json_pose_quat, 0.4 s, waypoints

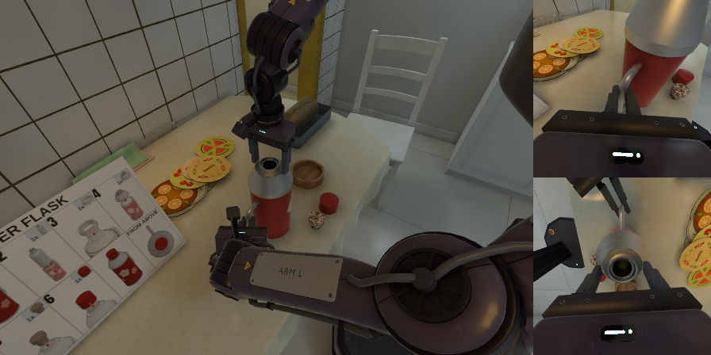R 527 -74 255, 0 0 -100, 94 -34 0, 75. L 570 17 127, 13 -87 -47, -99 -15 0, 11. Base. Camera 415 413 689, 17 -70 -70, -98 -20 -4
{"right": {"position": [0.527, -0.074, 0.255], "rotation": [0.002, 0.818, 0.575, -0.001], "gripper": 0.075}, "left": {"position": [0.570, 0.017, 0.127], "rotation": [0.336, 0.649, -0.560, 0.389], "gripper": 0.011}, "base": [0.000, 0.000, 0.000]}

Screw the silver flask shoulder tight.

{"right": {"position": [0.528, -0.074, 0.256], "rotation": [0.001, 0.485, 0.875, 0.000]}, "left": {"rotation": [0.335, 0.648, -0.562, 0.390], "gripper": 0.000}}
